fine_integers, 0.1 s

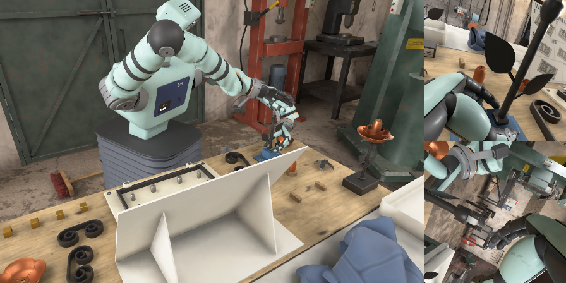R 576 87 218, 91 0 -41, 2 100 3, 50, tips 13 8 104, 18 70 105, 4 70 105. L 534 93 45, -38 -82 -43, -90 43 0, 21, tips 13 -15 104, 13 -61 105, 6 -36 61. Base. Camera 891 -830 576, -49 73 -47, 83 56 1
57640,8728,21787,350,19902,162,4961,1297,809,10422,1754,7024,10533,383,7034,10538,53401,9253,4493,11182,-17698,7097,2106,1270,-1515,10433,1257,-6120,10494,555,-3642,6068,0,0,0

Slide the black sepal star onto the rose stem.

57351,8688,22415,351,19903,164,4945,1307,791,10422,1749,7018,10536,394,7043,10528,53589,9697,4713,11187,-17699,7093,1922,1264,-1682,10432,1258,-6099,10493,554,-3626,6248,-10,-16,1
